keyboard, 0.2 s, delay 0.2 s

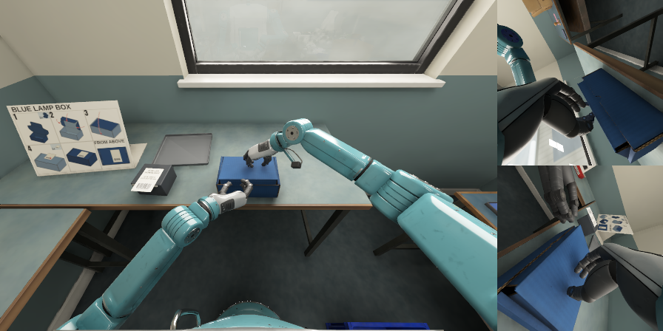R 35 461 453, 0 94 34, -100 -1 1, 30, tips 15 24 125, 22 70 126, 4 69 125. L -43 445 339, 1 34 94, -100 0 1, 30, tips 15 -25 124, 21 -69 126, 4 -70 126. Base. Head 0 46. Camera 578, 0 72 69, 100 0 0

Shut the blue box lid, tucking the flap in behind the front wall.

R> f1 L> a4 r4 s2 x1
